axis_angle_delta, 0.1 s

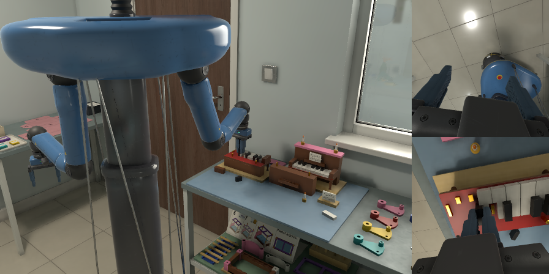R 480 -474 836, 0 0 -100, -70 -71 0, 11. L 310 440 809, 0 0 -100, 30 -95 0, 94. Base. Camera -1157 -152 1563, 93 -8 -37, -9 -100 -1

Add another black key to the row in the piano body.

right position: 0.0 0.0 -0.1; rotation: -0.80 -0.60 0.07 0.1; gripper: 2.6
left position: 0.0 0.0 0.0
base: 0.0 0.0 0.0
